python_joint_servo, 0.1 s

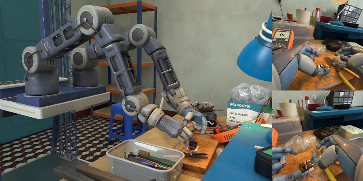R joints 2 61 5 98 -2 -41 59, 871 -71 656, 54 58 -61, 76 -65 5, 6, tips 14 26 90, 15 53 92, 5 37 62, -8 34 55. L joints 5 67 7 85 123 44 -91, 860 -14 657, 13 -85 -52, -99 -12 -5, 31, tips 13 -10 105, 13 -69 105, 5 -37 63, -8 -34 56. Torso joints 357. Camera 1092 -758 931, -53 83 -17, 85 53 0
right.servo_j([0.026, 1.063, 0.083, 1.706, -0.043, -0.724, 1.033])
right.gripper.move(0.006)
right.move_thumb(0.014, 0.026, 0.090)
right.move_index(0.015, 0.053, 0.092)
right.move_middle(0.005, 0.037, 0.062)
right.move_ring(-0.008, 0.034, 0.055)
left.servo_j([0.088, 1.172, 0.122, 1.480, 2.145, 0.773, -1.589])
left.gripper.move(0.031)
left.move_thumb(0.013, -0.010, 0.105)
left.move_index(0.013, -0.069, 0.105)
left.move_middle(0.005, -0.037, 0.063)
left.move_ring(-0.008, -0.034, 0.056)
torso.move(0.357)

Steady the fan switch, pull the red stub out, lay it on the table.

right.servo_j([0.024, 1.066, 0.083, 1.704, -0.041, -0.725, 1.032])
right.move_thumb(0.015, 0.026, 0.091)
left.servo_j([0.084, 1.181, 0.122, 1.471, 2.149, 0.771, -1.592])
left.gripper.move(0.025)
left.move_thumb(0.013, -0.016, 0.105)
left.move_index(0.013, -0.064, 0.105)
